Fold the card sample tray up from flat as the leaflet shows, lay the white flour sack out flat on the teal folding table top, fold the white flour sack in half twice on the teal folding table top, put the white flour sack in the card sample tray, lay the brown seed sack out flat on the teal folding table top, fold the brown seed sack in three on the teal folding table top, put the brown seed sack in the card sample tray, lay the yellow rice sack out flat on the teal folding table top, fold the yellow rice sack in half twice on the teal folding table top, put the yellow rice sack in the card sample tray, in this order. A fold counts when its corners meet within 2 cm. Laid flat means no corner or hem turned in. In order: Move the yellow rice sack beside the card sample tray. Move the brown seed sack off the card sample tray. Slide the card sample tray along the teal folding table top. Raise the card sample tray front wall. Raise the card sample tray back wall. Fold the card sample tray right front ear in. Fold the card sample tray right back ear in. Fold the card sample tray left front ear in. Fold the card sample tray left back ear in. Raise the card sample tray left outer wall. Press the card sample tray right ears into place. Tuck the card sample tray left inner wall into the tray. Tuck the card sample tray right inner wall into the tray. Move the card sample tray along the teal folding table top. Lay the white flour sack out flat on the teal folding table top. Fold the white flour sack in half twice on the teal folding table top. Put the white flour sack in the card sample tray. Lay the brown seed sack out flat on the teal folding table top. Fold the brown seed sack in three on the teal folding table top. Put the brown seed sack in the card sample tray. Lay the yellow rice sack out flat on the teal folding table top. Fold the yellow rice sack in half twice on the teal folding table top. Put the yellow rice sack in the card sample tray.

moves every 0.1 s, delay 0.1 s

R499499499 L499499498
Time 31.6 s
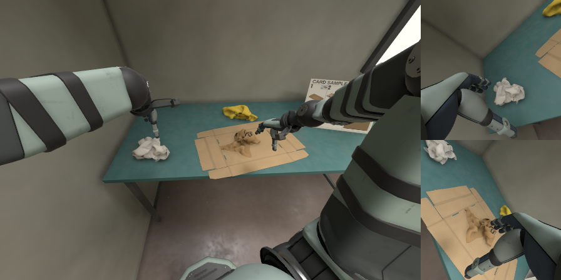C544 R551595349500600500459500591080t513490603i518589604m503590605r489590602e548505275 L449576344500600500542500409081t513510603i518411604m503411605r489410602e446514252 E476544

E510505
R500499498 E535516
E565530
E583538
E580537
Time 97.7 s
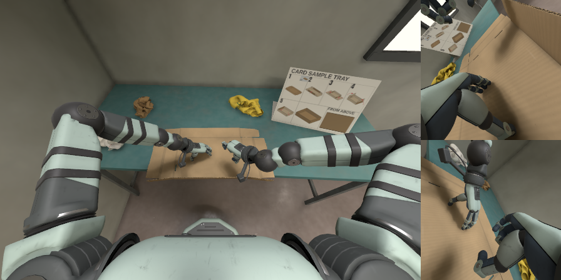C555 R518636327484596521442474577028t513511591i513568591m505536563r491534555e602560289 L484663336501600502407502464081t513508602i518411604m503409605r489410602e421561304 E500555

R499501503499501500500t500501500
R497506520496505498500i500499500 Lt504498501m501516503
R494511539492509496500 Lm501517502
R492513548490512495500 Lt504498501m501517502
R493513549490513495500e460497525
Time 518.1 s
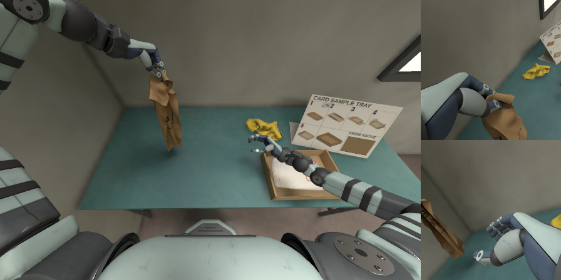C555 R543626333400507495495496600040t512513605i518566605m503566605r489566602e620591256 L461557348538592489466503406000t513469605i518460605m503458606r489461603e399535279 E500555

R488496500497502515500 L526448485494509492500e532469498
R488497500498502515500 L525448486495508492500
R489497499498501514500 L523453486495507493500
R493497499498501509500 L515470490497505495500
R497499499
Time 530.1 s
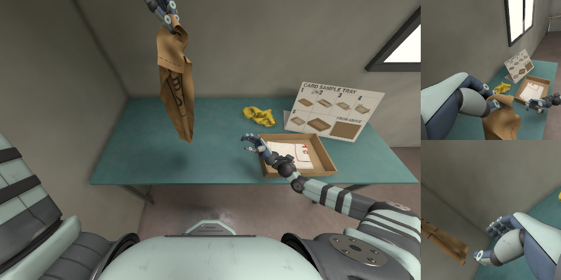C555 R536624333403475499499500600040t512513605i518566605m503566605r489566602e614603259 L477526340550582472451500413000t513469605i518459605m503458606r489461603e418518278 E500555

hold
hold
hold
hold
hold
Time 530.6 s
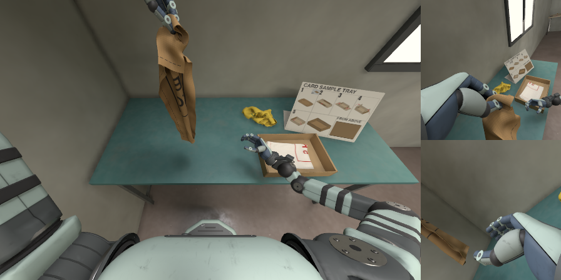C555 R536624333403475499499500600040t512513605i518566605m503566605r489566602e614603259 L477526340550582472451500413000t513469605i518459605m503458606r489461603e418518278 E500555

hold
hold
hold
hold
hold
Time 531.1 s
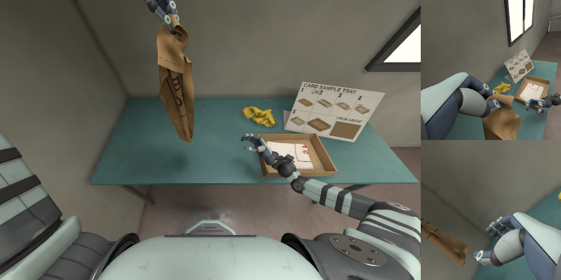C555 R536624333403475499499500600040t512513605i518566605m503566605r489566602e614603259 L477526340550582472451500413000t513469605i518459605m503458606r489461603e418518278 E500555

hold
hold
hold
hold
hold
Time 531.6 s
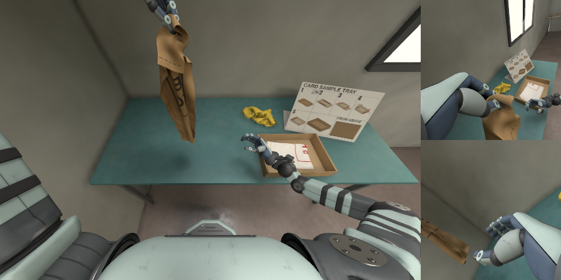C555 R536624333403475499499500600040t512513605i518566605m503566605r489566602e614603259 L477526340550582472451500413000t513469605i518459605m503458606r489461603e418518278 E500555

hold
hold
hold
hold
hold
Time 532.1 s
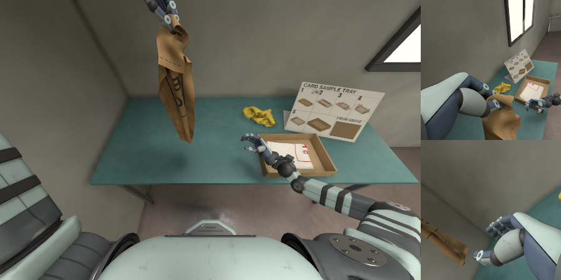C555 R536624333403475499499500600040t512513605i518566605m503566605r489566602e614603259 L477526340550582472451500413000t513469605i518459605m503458606r489461603e418518278 E500555

hold
hold
hold
hold
hold
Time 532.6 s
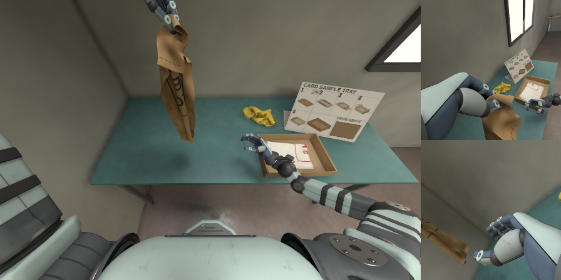C555 R536624333403475499499500600040t512513605i518566605m503566605r489566602e614603259 L477526340550582472451500413000t513469605i518459605m503458606r489461603e418518278 E500555

hold
hold
hold
hold
hold
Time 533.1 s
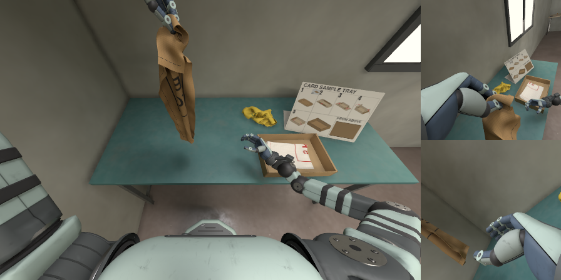C555 R536624333403475499499500600040t512513605i518566605m503566605r489566602e614603259 L477526340550582472451500413000t513469605i518459605m503458606r489461603e418518278 E500555

hold
hold
hold
hold
hold
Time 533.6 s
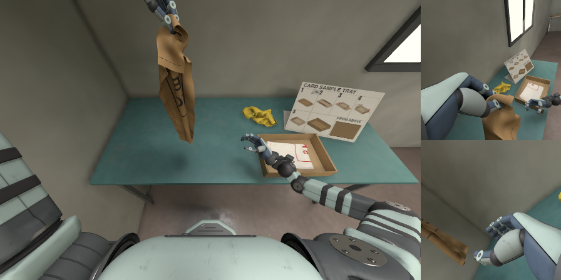C555 R536624333403475499499500600040t512513605i518566605m503566605r489566602e614603259 L477526340550582472451500413000t513469605i518459605m503458606r489461603e418518278 E500555

hold
hold
hold
hold
hold
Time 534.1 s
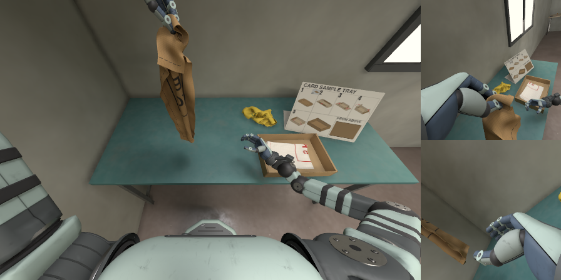C555 R536624333403475499499500600040t512513605i518566605m503566605r489566602e614603259 L477526340550582472451500413000t513469605i518459605m503458606r489461603e418518278 E500555

hold
hold
hold
hold
hold
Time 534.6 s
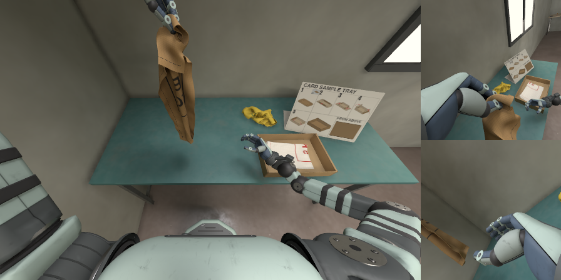C555 R536624333403475499499500600040t512513605i518566605m503566605r489566602e614603259 L477526340550582472451500413000t513469605i518459605m503458606r489461603e418518278 E500555

hold
hold
hold
hold
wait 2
R493503499498501509500t500501500r500498500 L507493498
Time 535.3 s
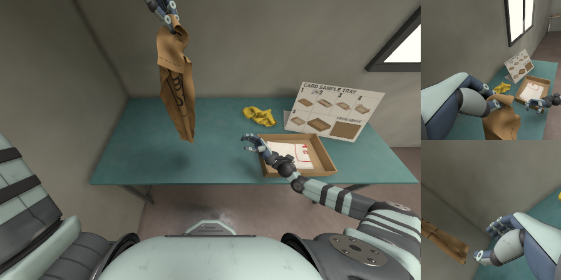C555 R536624333403475499499500600040t512513605i518566605m503566605r489566602e614603259 L477526340550582472451500413000t513469605i518459605m503458606r489461603e418518278 E500555

R487506500497502519500t500507499i500497500m500498500 L516487498
R485507501496503522500t500502500i500498500r500499500 L520485498
R484507501496503523500t500505499i500497499r500499500 L520485498
R483507501496503523500t500498500i500499500 L518486498
R481506501496503522500 L517487498
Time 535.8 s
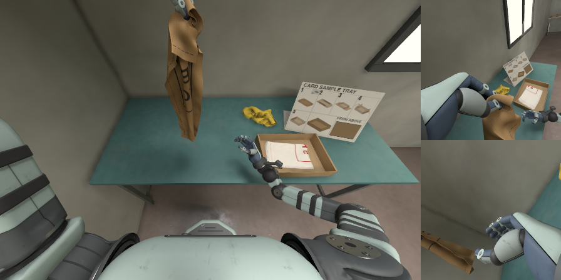C555 R529627334418444506502507600033t513518604i517563605m503564605r489564602e604618261 L486519340550582472451500413000t513469605i518459605m503458606r489461603e428514277 E500555

R480505501496503521500 L517489498
R479504501497504520500e457532494 L517492498
R477502501497505519500 L516494498
R475501501497505518500 L515496498
R474499501497505517500 L514498498
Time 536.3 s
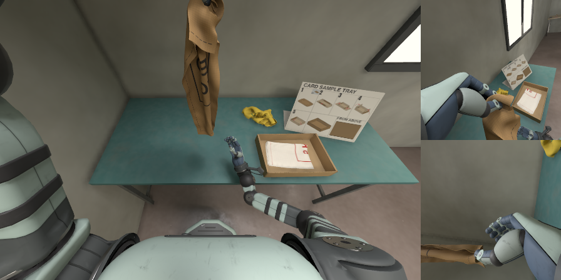C555 R518628335445418515505515599036t512515604i517563605m503564605r489564602e582635259 L496515340550582472451500413000t513469605i518459605m503458606r489461603e440512277 E500555

R474499501497505516500 L514498498
R474499501497505517500 L514498498
R474499502497506518500 L515499498
R474499502497506517500 L515499498
R476498502498505516500 L514498498
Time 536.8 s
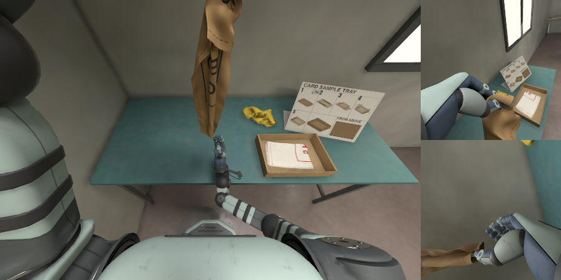C555 R505628337476406524508523597036t512515604i517563605m503564605r489564602e554643256 L504514340550582472451500413000t513469605i518459605m503458606r489461603e447512278 E500555

R485498500498503510500 L508499498
R495499499
R501500499500500500500
hold
hold
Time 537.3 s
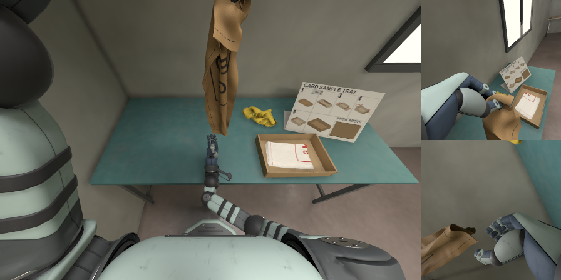C555 R500628337488404527509526596036t512515604i517563605m503564605r489564602e539642255 L507514340550582472451500413000t513469605i518459605m503458606r489461603e450512278 E500555

hold
L500499498
hold
R501499500
hold
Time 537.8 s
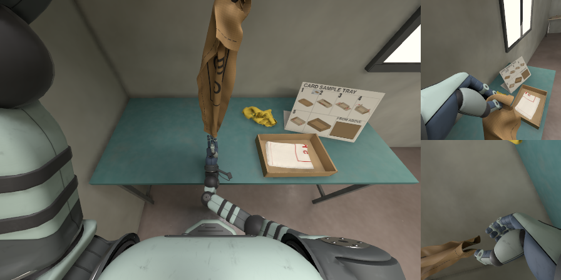C555 R500628337488404527509526596036t512515604i517563605m503564605r489564602e539642255 L507514340550582472451500413000t513469605i518459605m503458606r489461603e450512278 E500555

hold
hold
hold
hold
hold
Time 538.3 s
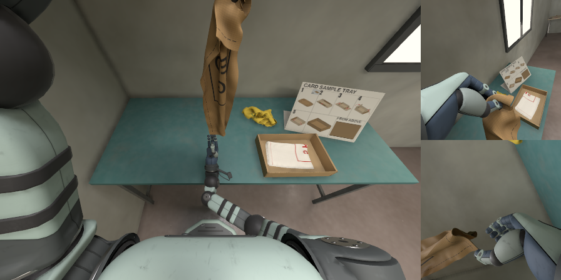C555 R500628338488404527509526596036t512515604i517563605m503564605r489564602e539642255 L507514340550582472451500413000t513469605i518459605m503458606r489461603e450512278 E500555

hold
hold
hold
hold
hold
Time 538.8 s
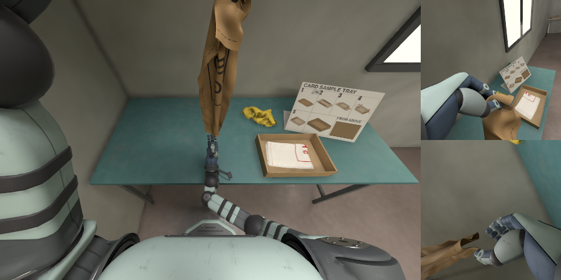C555 R500628338488404527509526596036t512515604i517563605m503564605r489564602e539642255 L507514340550582472451500413000t513469605i518459605m503458606r489461603e450512278 E500555

hold
hold
hold
hold
hold
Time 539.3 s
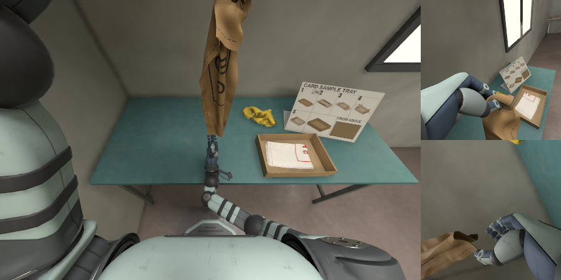C555 R500628338488404527509526596036t512515604i517563605m503564605r489564602e539642255 L507514340550582472451500413000t513469605i518459605m503458606r489461603e450512278 E500555

hold
hold
hold
hold
hold
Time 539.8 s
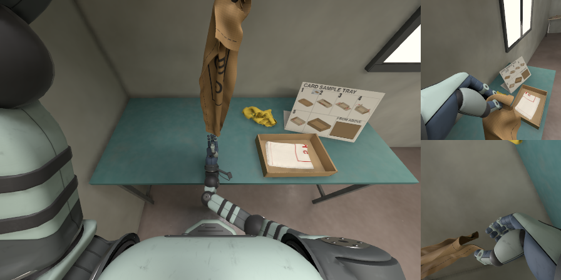C555 R500628338488404527509526596036t512515604i517563605m503564605r489564602e539642255 L507514340550582472451500413000t513469605i518459605m503458606r489461603e450512278 E500555

hold
hold
hold
hold
hold
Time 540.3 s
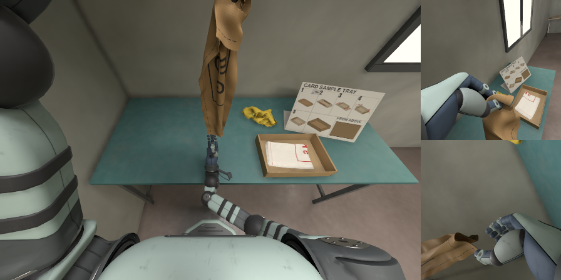C555 R500628338488404527509526596036t512515604i517563605m503564605r489564602e539642255 L507514340550582472451500413000t513469605i518459605m503458606r489461603e450512278 E500555

hold
hold
hold
hold
hold
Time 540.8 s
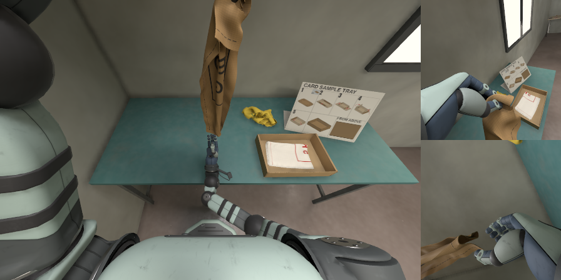C555 R500628338488404527509526596036t512515604i517563605m503564605r489564602e539642255 L507514340550582472451500413000t513469605i518459605m503458606r489461603e450512278 E500555

hold
hold
hold
hold
hold
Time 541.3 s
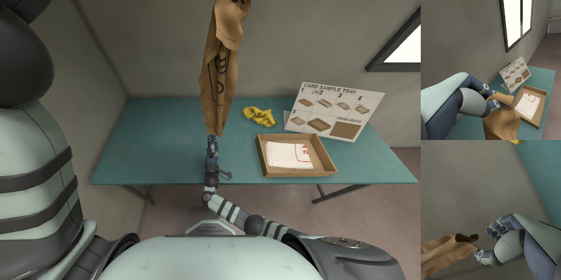C555 R500628338488404527509526596036t512515604i517563605m503564605r489564602e539642255 L507514340550582472451500413000t513469605i518459605m503458606r489461603e450512278 E500555

hold
hold
hold
hold
hold
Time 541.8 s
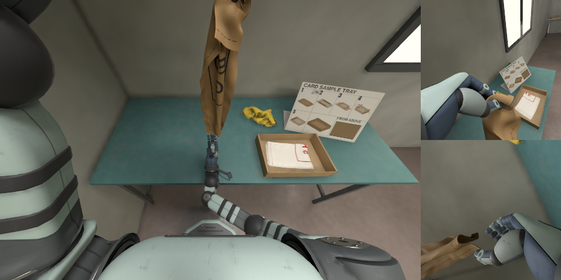C555 R500628338488404527509526596036t512515604i517563605m503564605r489564602e539642255 L507514340550582472451500413000t513469605i518459605m503458606r489461603e450512278 E500555

hold
hold
hold
hold
hold
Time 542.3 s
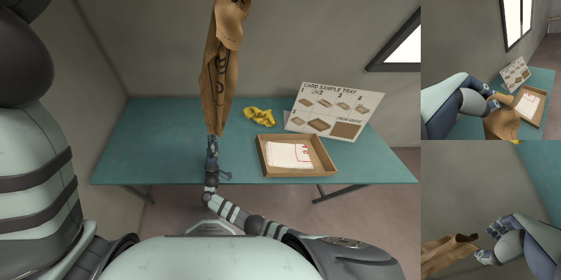C555 R500628338488404527509526596036t512515604i517563605m503564605r489564602e539642255 L507514340550582472451500413000t513469605i518459605m503458606r489461603e450512278 E500555

hold
hold
hold
hold
hold
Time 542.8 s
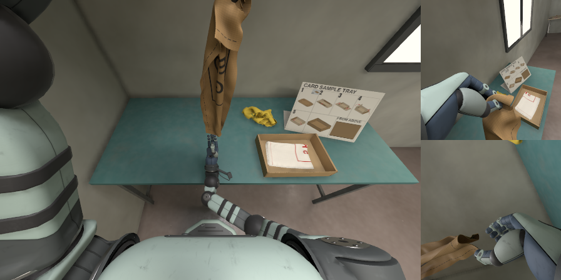C555 R500628338488404527509526596036t512515604i517563605m503564605r489564602e539642255 L507514340550582472451500413000t513469605i518459605m503458606r489461603e450512278 E500555

hold
hold
hold
hold
hold
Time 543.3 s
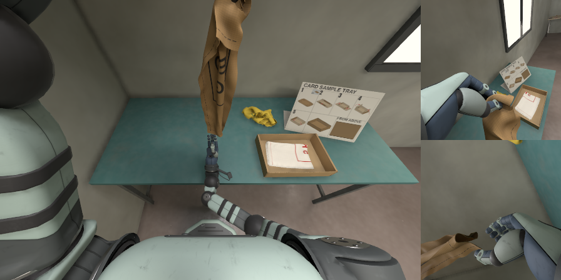C555 R500628338488404527509526596036t512515604i517563605m503564605r489564602e539642255 L507514340550582472451500413000t513469605i518459605m503458606r489461603e450512278 E500555

hold
hold
hold
hold
hold
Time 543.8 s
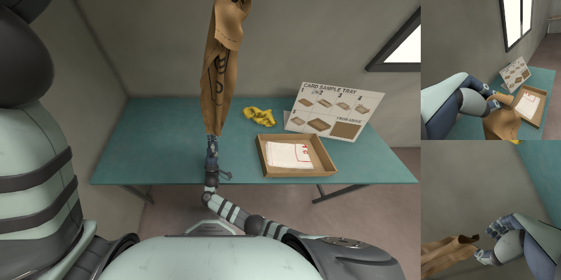C555 R500628338488404527509526596036t512515604i517563605m503564605r489564602e539642255 L507514340550582472451500413000t513469605i518459605m503458606r489461603e450512278 E500555

hold
hold
hold
hold
hold
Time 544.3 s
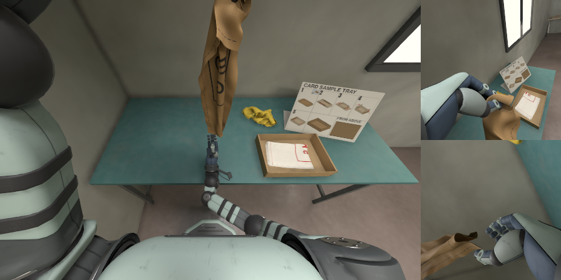C555 R500628338488404527509526596036t512515604i517563605m503564605r489564602e539642255 L507514340550582472451500413000t513469605i518459605m503458606r489461603e450512278 E500555

hold
hold
hold
hold
hold
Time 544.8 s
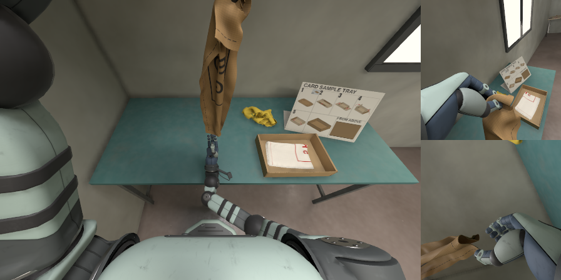C555 R500628338488404527509526596036t512515604i517563605m503564605r489564602e539642255 L507514340550582472451500413000t513469605i518459605m503458606r489461603e450512278 E500555

R499498499
R495491503
R490482507
R490478508
R492478507
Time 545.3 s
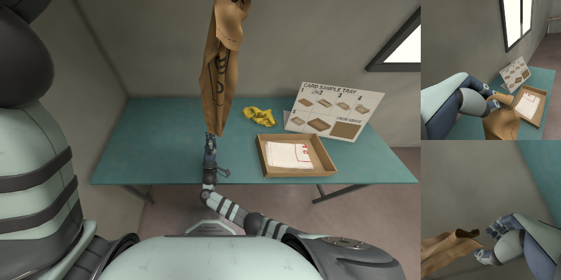C555 R497623340488404527509526596036t512515604i517563605m503564605r489564602e538642257 L507514341550582472451500413000t513469605i518459605m503458606r489461603e450512278 E500555

R495479506 Li495527483
R497480504
R499487502
hold
hold
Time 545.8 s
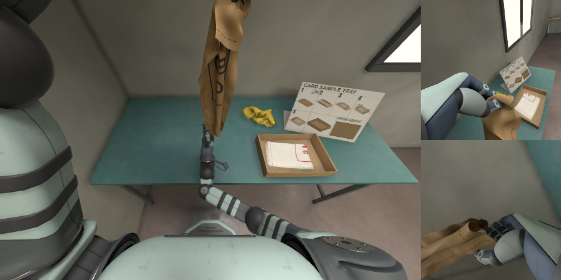C555 R495614343488404527509526596036t512515604i517563605m503564605r489564602e540640262 L507514340550582472451500413000t513469605i518460605m503458606r489461603e450512278 E500555

hold
hold
hold
hold
hold
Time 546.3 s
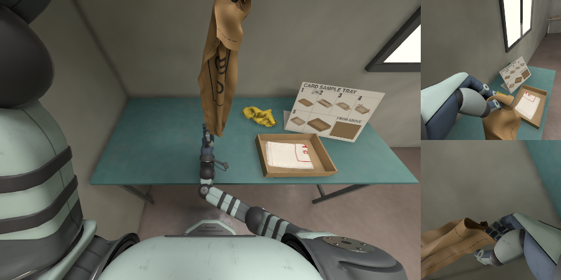C555 R495614343488404527509526596036t512515604i517563605m503564605r489564602e540640262 L507514340550582472451500413000t513469605i518460605m503458606r489461603e450512278 E500555

hold
hold
hold
hold
hold
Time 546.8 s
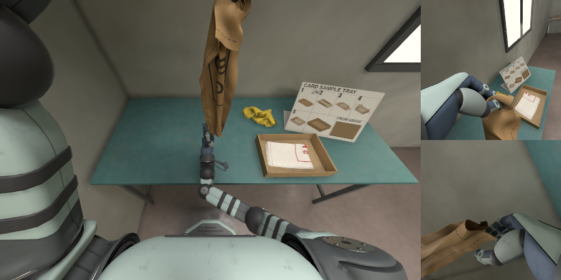C555 R495614343488404527509526596036t512515604i517563605m503564605r489564602e540640262 L507514340550582472451500413000t513469605i518460605m503458606r489461603e450512278 E500555

hold
hold
hold
hold
hold
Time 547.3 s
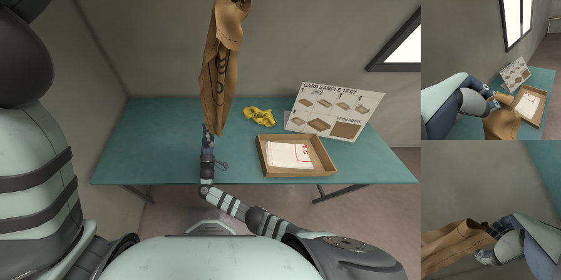C555 R495614343488404527509526596036t512515604i517563605m503564605r489564602e540640262 L507514340550582472451500413000t513469605i518460605m503458606r489461603e450512278 E500555

hold
hold
hold
hold
hold
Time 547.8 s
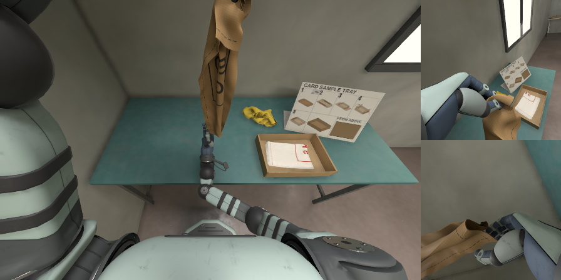C555 R495614343488404527509526596036t512515604i517563605m503564605r489564602e540640262 L507514340550582472451500413000t513469605i518460605m503458606r489461603e450512278 E500555

hold
hold
hold
hold
hold
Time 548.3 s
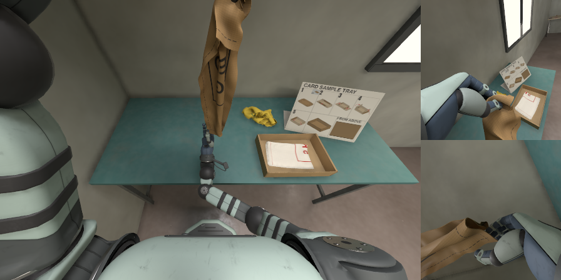C555 R495614343488404527509526596036t512515604i517563605m503564605r489564602e540640262 L507514340550582472451500413000t513469605i518460605m503458606r489461603e450512278 E500555

hold
hold
hold
hold
hold
hold
